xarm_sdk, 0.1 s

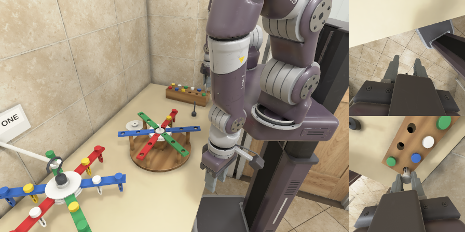R 143 -496 919, 0 -1 -100, 38 -93 1, 23. L 221 281 986, -1 0 -100, -71 -70 1, 38. Base. Camera 337 657 1465, 0 -83 -56, -100 -1 1
right.set_servo_cartesian([143.4, -496.0, 919.4, 179.7, 0.2, 22.3])
right.set_gripper_position(209)
left.set_servo_cartesian([220.6, 280.8, 986.2, 179.5, 0.1, -45.4])
left.set_gripper_position(342)
base.move(0.0, 0.0, 0.0)

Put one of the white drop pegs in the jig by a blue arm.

right.set_servo_cartesian([143.5, -495.6, 938.8, 179.4, 0.5, 22.3])
right.set_gripper_position(0)
left.set_servo_cartesian([220.6, 280.6, 986.3, 179.5, 0.1, -45.4])
base.move(-0.1, -0.1, 0.0)
